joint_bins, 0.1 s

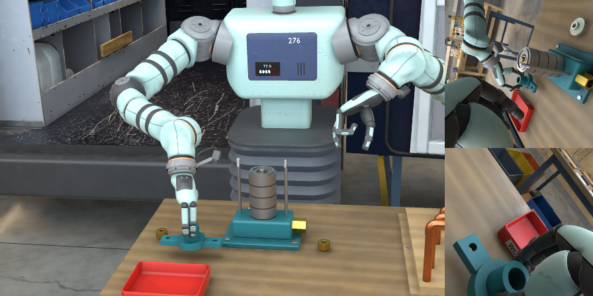R joints 64 41 -62 78 65 -65 60, 615 -141 69, 0 0 -100, 97 23 0, 28, tips 13 18 104, 17 59 105, 4 58 105. L joints 52 52 -23 97 116 -92 -34, 534 190 236, 42 -3 -91, 8 100 0, 26, tips 13 -13 104, 13 -65 105, 5 -37 62. Torso joints 301. Base. Camera 1831 192 673, -93 -19 -32, -19 98 -4

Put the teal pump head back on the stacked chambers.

133 131 129 132 136 122 128 41 127 126 130 128 129 129 128 129 129 128 128 128 128 128 128 127 82 128 128 128 128 128 128 128 128 128 129 128 128 128
